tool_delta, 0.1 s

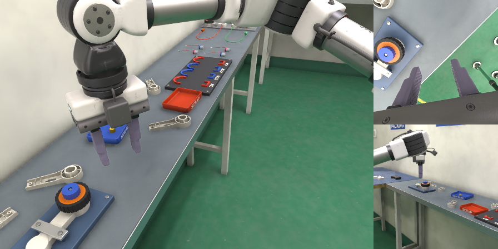R -125 302 367, 0 100 0, 84 0 54, 47. Camera 424, -2 56 83, 100 3 0

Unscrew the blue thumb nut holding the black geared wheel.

R502491501500501504500
